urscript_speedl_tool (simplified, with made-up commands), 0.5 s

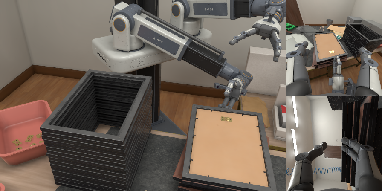R 291 572 822, -53 -16 -83, -8 99 -14, 35, tips 0 -27 145, 12 26 146, -12 26 147. L 371 392 865, -56 33 -76, -82 -9 57, 126, tips 0 75 145, 12 -74 147, -12 -74 147. Camera 730, 0 56 83, 100 1 0

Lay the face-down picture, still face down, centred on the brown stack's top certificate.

right: speedl(in_tool([0.025, -0.079, -0.075, -0.49, 0.00, -0.01]), a=5)
right: rq_move(121)
right: set_thumb([0.000, -0.032, -0.001])
right: set_index([0.000, 0.030, 0.000])
right: set_middle([0.000, 0.030, 0.000])
left: speedl(in_tool([0.000, 0.000, 0.001, 0.00, 0.00, 0.00]), a=5)
left: rq_move(0)
left: set_thumb([0.000, 0.000, 0.000])
left: set_index([0.000, 0.000, 0.000])
left: set_middle([0.000, 0.000, 0.000])
